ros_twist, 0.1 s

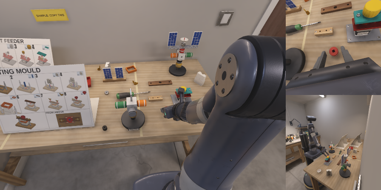R 446 -20 934, 65 15 -74, 23 -97 0, 50. Base. Head -5 47. Camera 20 147 1510, 68 -6 -73, -9 -100 0

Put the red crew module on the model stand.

twist: {linear: {x: 0.018, y: 0.003, z: -0.027}, angular: {x: 0.00, y: 0.00, z: 0.00}}
gripper: {position: 0.050}
cmd_vel: {linear: {x: 0.000, y: 0.000}, angular: {z: 0.00}}
head: {pan: 0.00, tilt: 0.00}
